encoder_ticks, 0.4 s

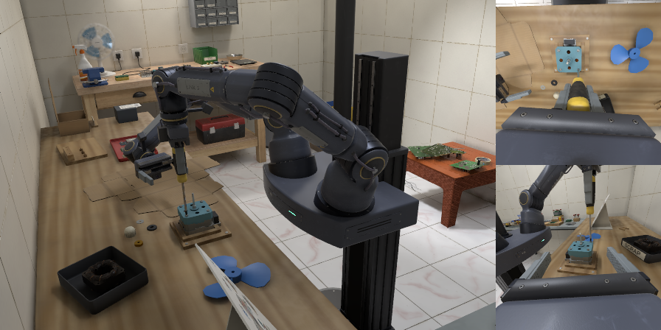R joints 45 62 33 74 22 92 54, 469 -198 131, -26 96 -7, 97 26 0, 110. L joints -3 51 55 79 -52 89 -123, 469 -17 226, 1 0 -100, 10 100 0, 29. Torso joints 500. Base. Camera 698 995 640, -36 -85 -38, -91 40 -5
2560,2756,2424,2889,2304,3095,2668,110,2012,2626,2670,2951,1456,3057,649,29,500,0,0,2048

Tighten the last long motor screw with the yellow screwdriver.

2560,2755,2424,2889,2304,3096,2668,110,2043,2666,2743,2949,1407,3094,177,0,500,0,0,2048
